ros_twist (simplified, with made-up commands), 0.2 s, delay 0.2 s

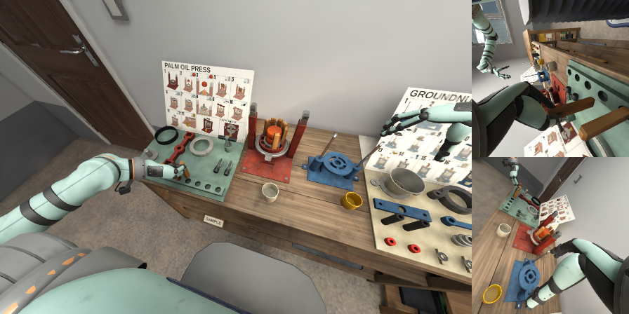R 466 -254 294, 0 0 -100, 50 87 0, 81, tips 13 -10 103, 18 89 104, 3 90 105. L 353 308 130, 76 -2 -65, 1 100 -1, 1, tips 13 -30 104, 14 -50 105, 6 -37 57. Base. Head 18 46. Camera 147 25 569, 54 21 -81, 30 -95 -5

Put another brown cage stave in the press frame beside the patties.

right_twist: {linear: {x: 0.002, y: 0.001, z: -0.001}, angular: {x: 0.00, y: 0.00, z: 0.00}}
right_gripper: {position: 0.081}
right_thumb: {thumb_x: 0.000, thumb_y: 0.000, thumb_z: 0.000}
right_index: {index_x: 0.000, index_y: 0.000, index_z: 0.000}
right_middle: {middle_x: 0.000, middle_y: 0.000, middle_z: 0.000}
left_twist: {linear: {x: 0.154, y: -0.171, z: 0.046}, angular: {x: 0.00, y: 0.00, z: 0.00}}
left_gripper: {position: 0.000}
left_thumb: {thumb_x: 0.000, thumb_y: 0.000, thumb_z: 0.000}
left_index: {index_x: 0.000, index_y: 0.000, index_z: 0.000}
left_middle: {middle_x: 0.000, middle_y: 0.000, middle_z: 0.000}
cmd_vel: {linear: {x: 0.000, y: 0.000}, angular: {z: 0.00}}
head: {pan: 0.00, tilt: 0.00}
